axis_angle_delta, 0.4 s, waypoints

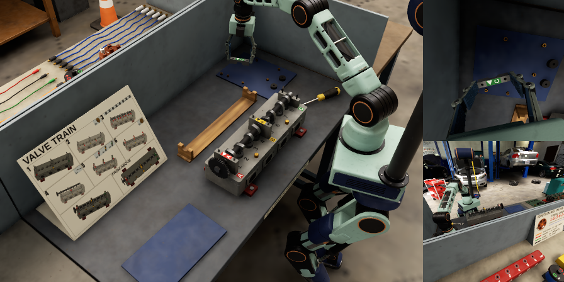R 567 -367 82, 0 1 -100, -99 -12 0, 83. Base. Camera 159 1109 1140, 24 -65 -72, -94 -34 0

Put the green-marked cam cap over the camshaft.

position: -11.1 9.9 6.5; rotation: -0.03 0.06 -1.00 10.1; gripper: 7.4
base: 0.0 0.0 0.0
